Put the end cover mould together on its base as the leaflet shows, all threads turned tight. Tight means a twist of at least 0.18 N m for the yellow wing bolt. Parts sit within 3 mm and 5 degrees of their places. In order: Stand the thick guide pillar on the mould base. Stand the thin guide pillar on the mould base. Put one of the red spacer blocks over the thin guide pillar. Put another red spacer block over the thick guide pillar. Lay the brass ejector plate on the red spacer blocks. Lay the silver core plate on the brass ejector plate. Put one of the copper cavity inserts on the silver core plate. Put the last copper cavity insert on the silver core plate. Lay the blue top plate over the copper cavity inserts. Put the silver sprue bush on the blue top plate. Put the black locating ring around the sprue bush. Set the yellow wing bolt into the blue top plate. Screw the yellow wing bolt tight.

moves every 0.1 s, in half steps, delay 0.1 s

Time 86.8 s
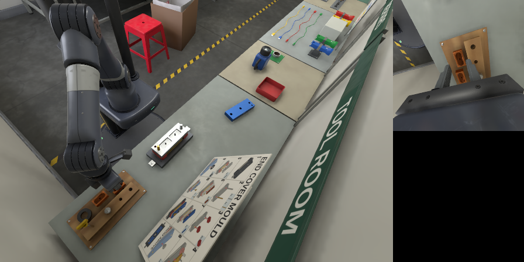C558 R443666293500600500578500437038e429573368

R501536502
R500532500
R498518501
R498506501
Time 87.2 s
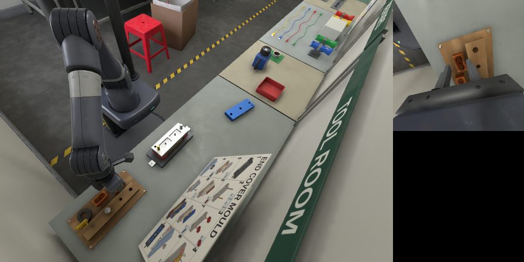C558 R443674293500600500578500437038e429574366

hold
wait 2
R500502500
R500506500
R501508502
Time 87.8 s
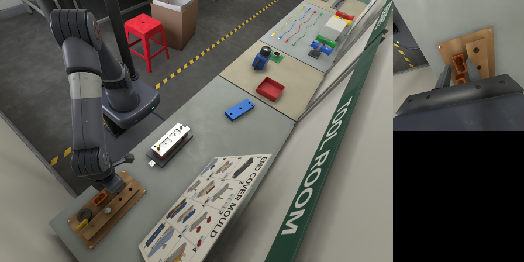C558 R443674293500600500578500437038e429574365

R501508502
R498500501
hold
hold
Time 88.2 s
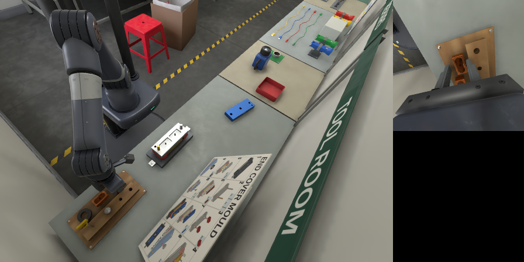C558 R443675293500600500578500437038e429575365

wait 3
R499500503
R498500504
R496500505
R494502506
R496504505
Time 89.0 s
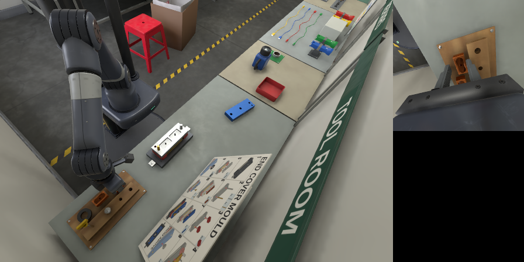C558 R442675294501600500578500437038e429574365

R498506501
R500506500
R500506500
hold
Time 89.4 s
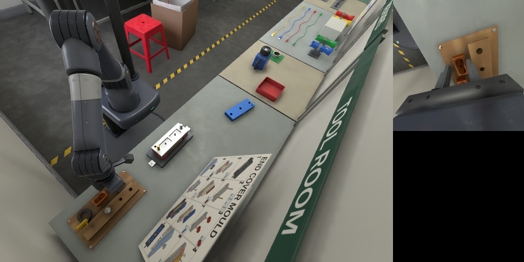C558 R442677294500600500578500437038e429575365

hold
R500498500500500500462
hold
hold
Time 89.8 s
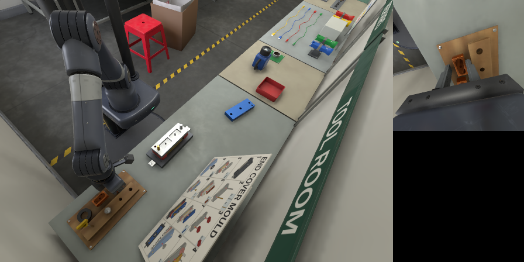C558 R442677294500600500578500437032e429575365

hold
hold
hold
R499482503
R499464503
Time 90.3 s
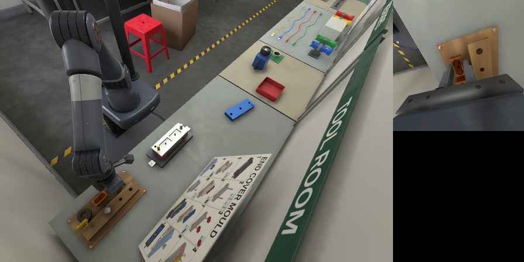C558 R442677294500600501578500437026e429575365

R502444503
R507432508
R525418523
R542412540
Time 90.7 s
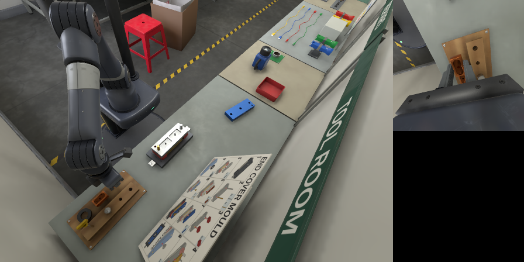C558 R444661296500600500578500437026e429571372

R558428557
R568452565
R565474564
R555486556
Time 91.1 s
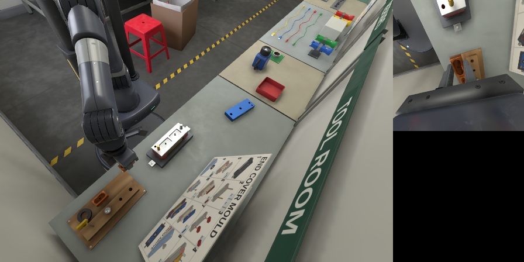C558 R456651307500600500578500437026e430567382

R549494548
R547498545
R554500554
R565500564
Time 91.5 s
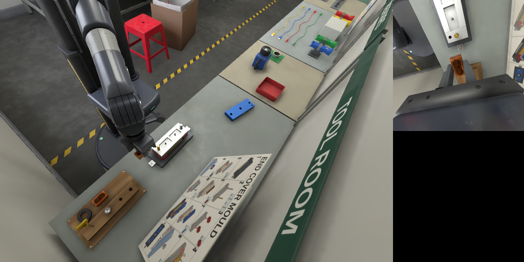C558 R467650318500600500578500437026e431565389

R568502565
R562506559
R547514545
R528520528
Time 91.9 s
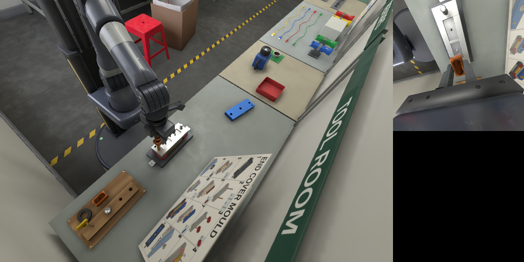C558 R481651331500600500578500437026e433564394

R512524514
R503522505
R498514501
hold
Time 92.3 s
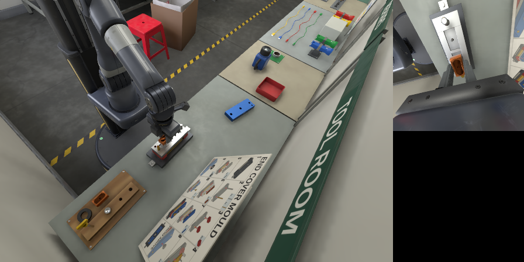C558 R484656334500600501578500437026e435564394

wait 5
R500500500
hold
hold
hold
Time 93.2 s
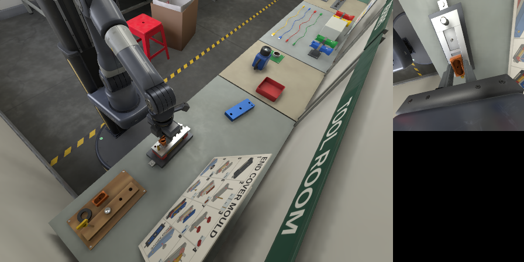C558 R484657334500600501578500437026e435565394

R498500501
R498502501
R500506500
R500508500
R498510501
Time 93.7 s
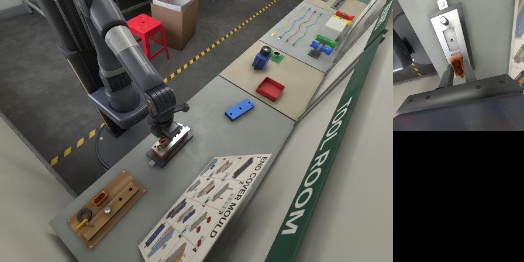C558 R484658334500600501578500437026e435565393

R498510501
R500510500
R500508500
R498508501
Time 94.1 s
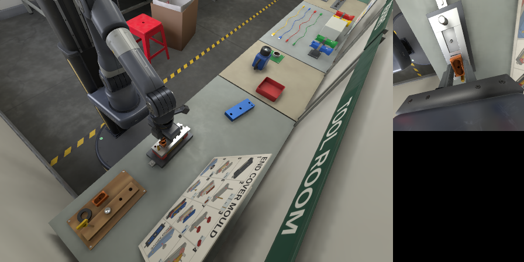C558 R484660334500600501578500437026e436565393

R498508501
R500506500
hold
R498500501
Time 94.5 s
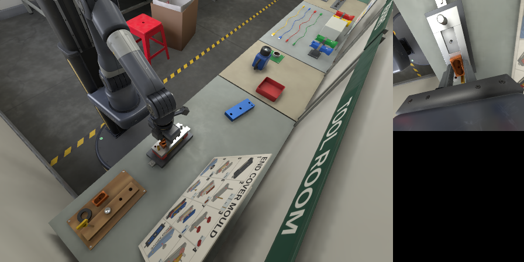C558 R484662334500600501578500437026e436565392

hold
hold
R500500500
R500504500
R498506501
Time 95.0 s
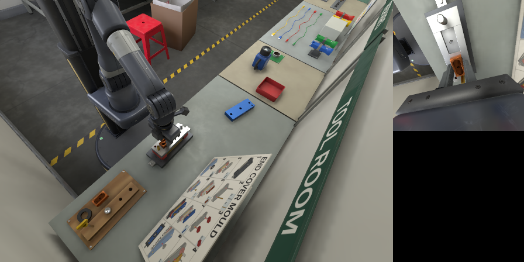C558 R484663334500600501578500437026e437565392

R498508501
hold
hold
R500502500500500500512
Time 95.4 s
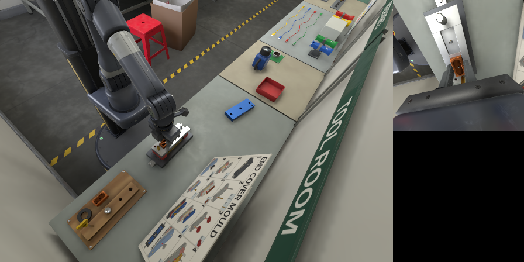C558 R484664334500600501578500437026e437565391

hold
hold
hold
R497500499
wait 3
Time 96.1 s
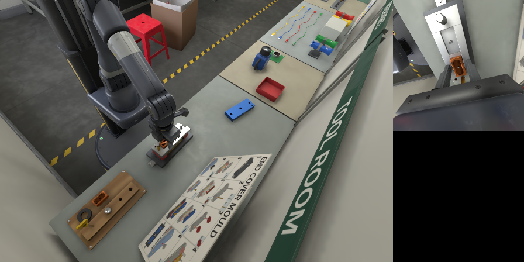C558 R484664334500600501578500437038e437565391

R498482501
R496462498
R480450481
R462448462
R440458440
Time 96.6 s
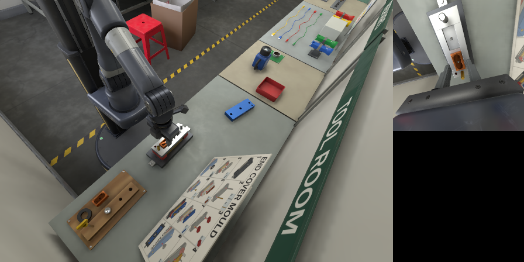C558 R482657332500600500578500437038e435565393

R422472425
R413486417
R411494413
R413498414
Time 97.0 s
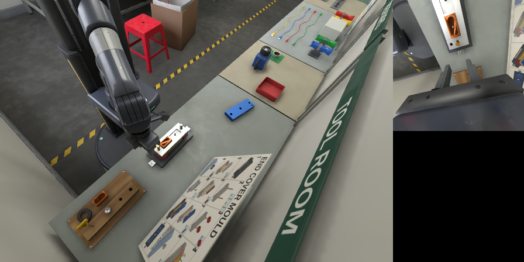C558 R466651317501600501578500437038e432565389

R411502413
R411506413
R414512416
R422524425498502501500
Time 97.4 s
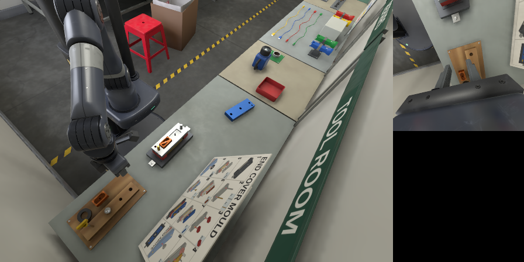C558 R447651298501600501578500437038e429569377

R431538433
R451548452
R470550471
R485540486
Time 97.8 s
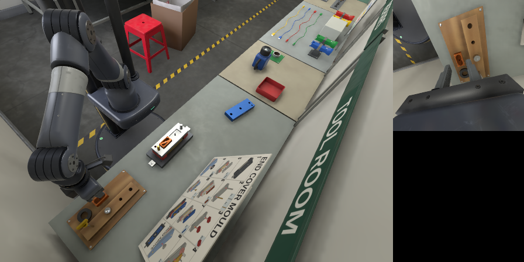C558 R433659284501600501577500437038e425575364

R495528496
R498514501
R499506503
hold
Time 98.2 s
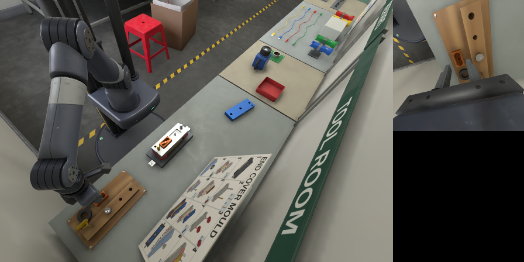C558 R430665282500600500577500437038e425577360

hold
hold
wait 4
R500516500
R500534500500498500500
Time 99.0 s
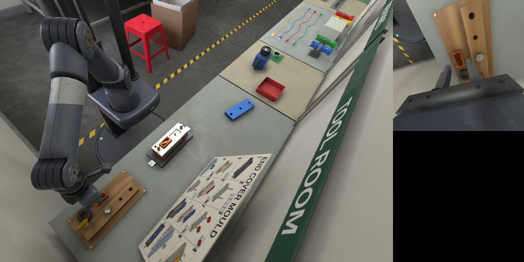C558 R430666282500600500577500437038e425577360

R500542500
R500538500
R498530501
R498520501
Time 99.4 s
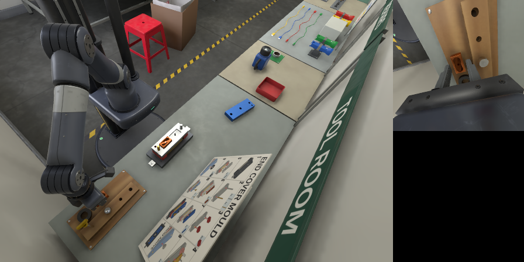C558 R430675282500600500578500437038e425579358

R500510500
R501504502
hold
hold
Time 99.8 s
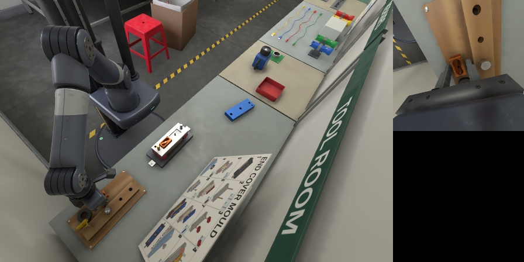C558 R430677282500600500578500437038e425580356

R498498501500500500462
hold
hold
hold
hold
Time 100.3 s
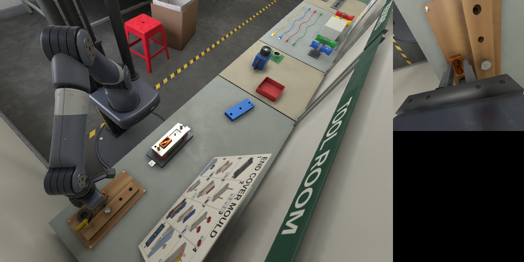C558 R430677282500600500578500437026e425580356

hold
R501482502
R502464503
R504460511
R510466525
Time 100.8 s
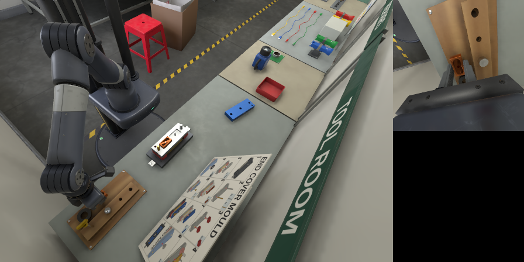C558 R431672282500600500578500437026e425579358

R515470538
R520474551
R527478570
R534480591
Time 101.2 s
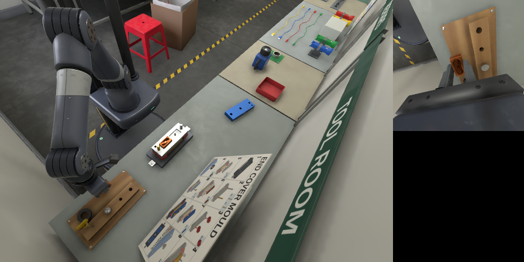C558 R434667291500600500578500437026e426574366

R542480605
R546480612
R552482611
R559482607
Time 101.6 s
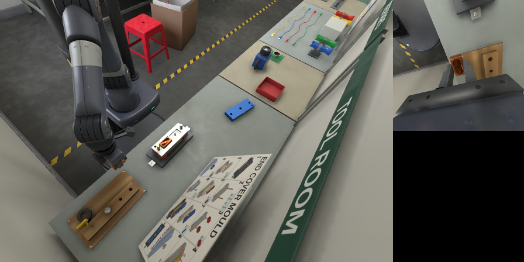C558 R444663314500600500578500437026e427566384

R569480599
R577480594
R586480577
R594480563
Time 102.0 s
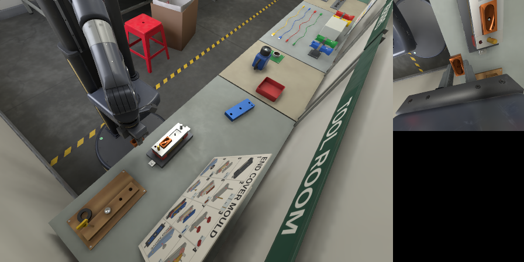C558 R459659335500600500578500437026e426562401

R590482543
R581484527
R569488516
R561492506
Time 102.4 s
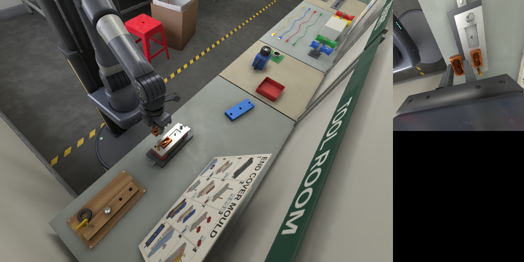C558 R479655344500600500578500437026e429563402

R560494504
R559496505
R541504504
R524510502
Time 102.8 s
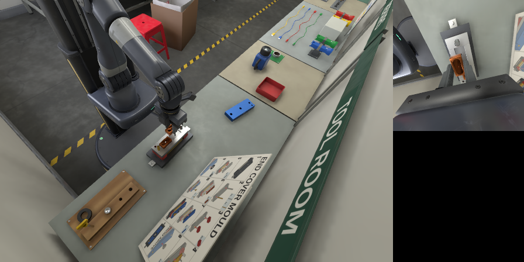C558 R490655345500600500578500437026e433563399

R510508501
hold
hold
hold
hold
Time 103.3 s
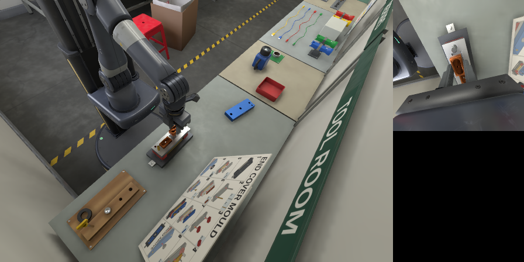C558 R492657345500600500578500437026e436564397

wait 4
R499500498
R499504498
R499508498
R500508500
R500508500
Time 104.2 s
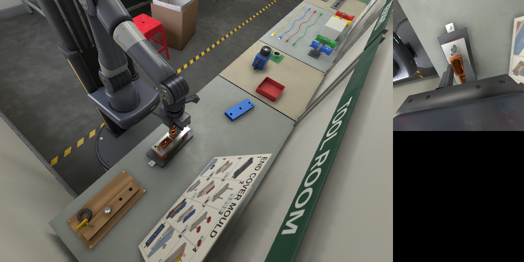C558 R493658344500600501578500437026e436564396

R498510501
R497510499
R497510499
R500510500
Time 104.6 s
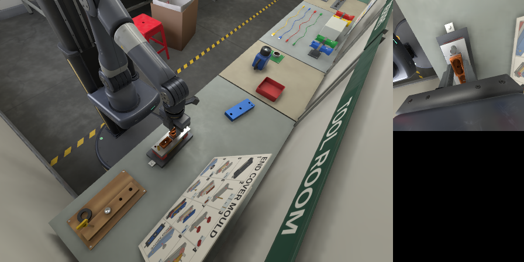C558 R492660344500600500578500437026e437564396

R500510500
R498506501
hold
hold
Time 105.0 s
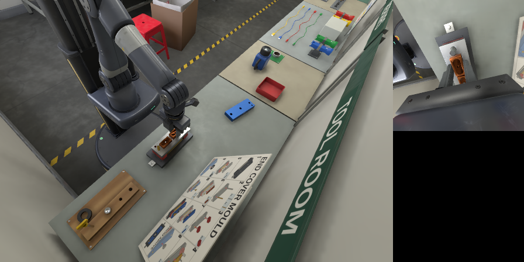C558 R492662345500600500578500437026e438565395

hold
R500502500
R500506500
R498508501
R497506499
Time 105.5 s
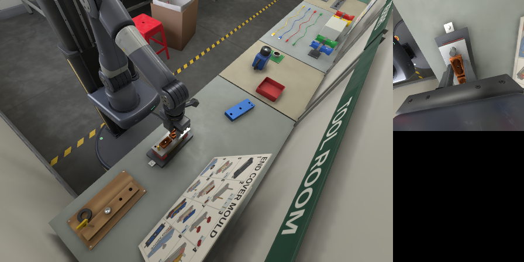C558 R493663344500600500578500437026e438565395

hold
R500502500
R498502501
hold
R500498500
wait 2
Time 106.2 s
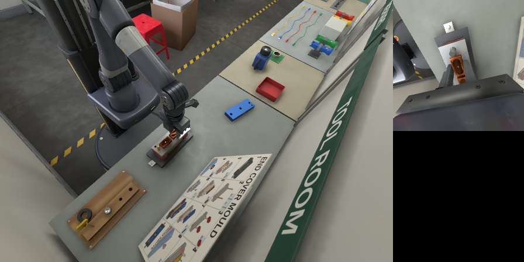C558 R493664344500600500578500437026e438565395

hold
R498500501500500500512
hold
hold
hold
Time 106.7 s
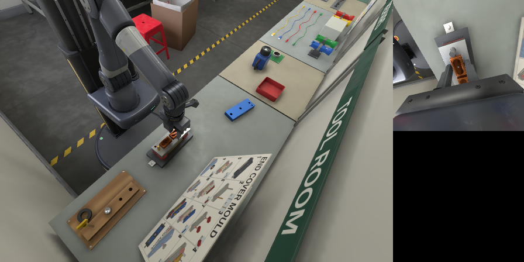C558 R493664345500600500578500437037e438565395

hold
hold
R500480500
R504464502500502500511
R519466512
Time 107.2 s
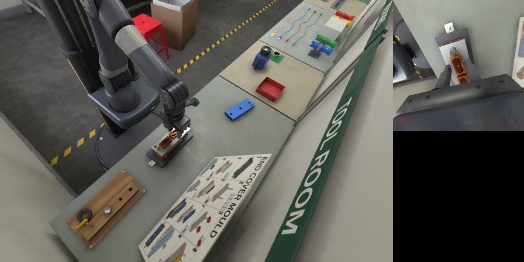C558 R493661345500600500578500437038e438565395

R537480525500502500520
R560490537500504500500
R578500547500508500512
R590508556500508500500
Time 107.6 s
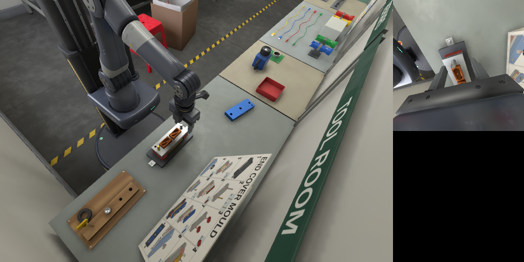C558 R505658352500600500575500434067e442565396

R601512562500508500513
R603514563501510497500
R606516568501510497500
R605516566502508499500
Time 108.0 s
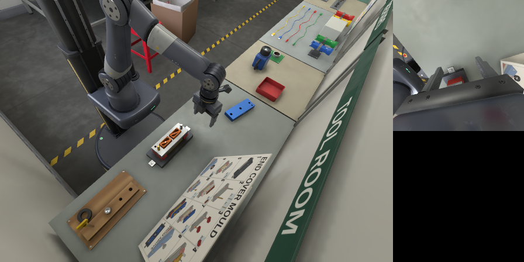C558 R525660364500600500571500430080e452569396

R607516565500508500500
R603514563499510498500
R602514564501510497500
R598514561502508499500
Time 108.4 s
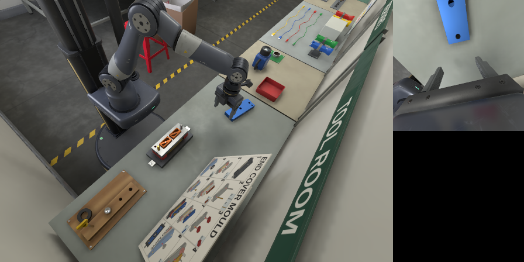C558 R548664378499600500566500425080e469577398

R590512556502508499500
R575510547501506497500
R561508538499506498500
R540504525
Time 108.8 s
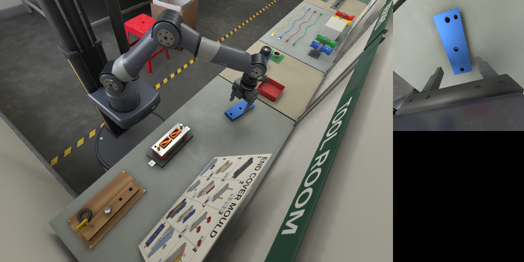C558 R567667390500600500562500422080e484588402

R525502516502502499500
R511500507
hold
hold
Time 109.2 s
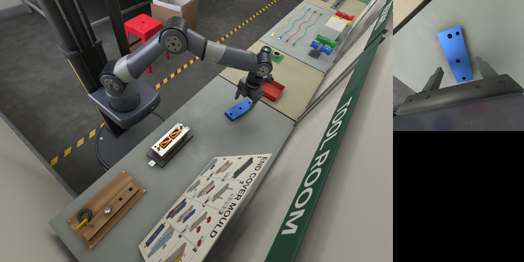C558 R572667393499600500561501421080e490594403

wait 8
R497496499
hold
hold
R497498499
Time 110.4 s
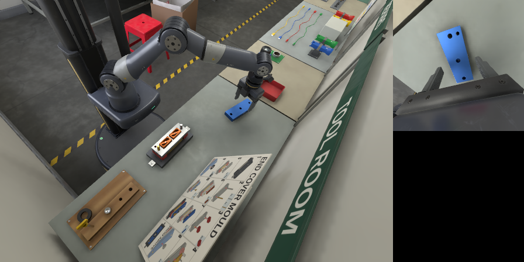C558 R572667393500600501561501421080e490594403

hold
R497502499
R496518500
R496534500
R496542500
R497540502
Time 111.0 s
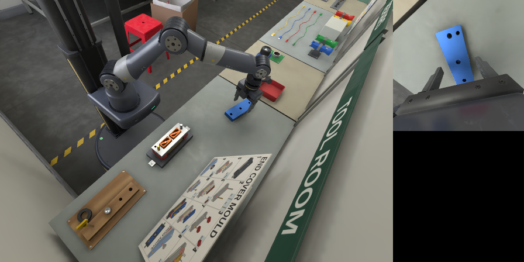C558 R572671393500600501561501421080e490594403

R497534502
R497524499
R497512499
hold
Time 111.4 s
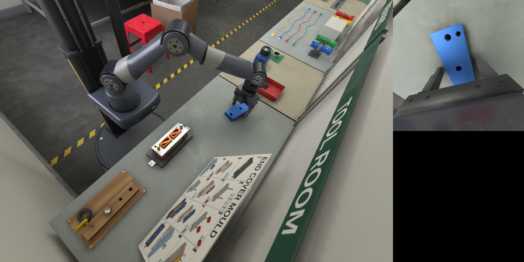C558 R572679393500600501561501421080e491596403

hold
R499498498499500498460
R499498498500500500460
R497498499500500500460
